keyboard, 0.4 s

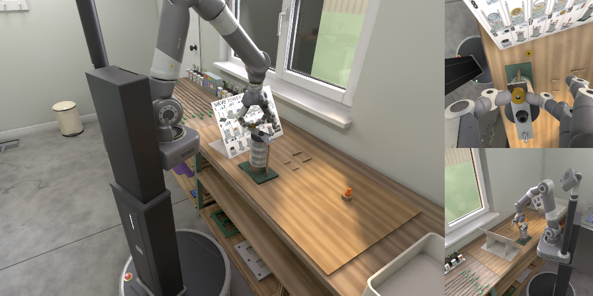R 139 551 1067, 0 100 0, 94 0 33, 22, tips 0 -24 157, 30 98 175, 0 20 159, -30 95 176. Base. Camera 780, 0 53 85, 100 0 0

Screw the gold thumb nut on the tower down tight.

> d1 s1 e32 x15 middle 0 2 1
